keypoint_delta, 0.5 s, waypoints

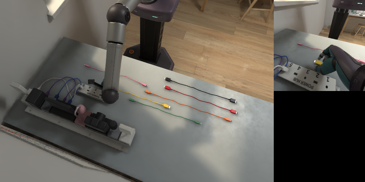R -209 963 501, -50 85 19, 36 0 93, 12, tips 15 27 125, 15 66 126, 6 43 74, -10 40 66, -21 40 59. Base. Camera 1797, -1 90 43, 100 1 0

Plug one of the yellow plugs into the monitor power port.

R509541515497499498500498506t500497500i500503500m500500500r499500499l500500500 B500500500
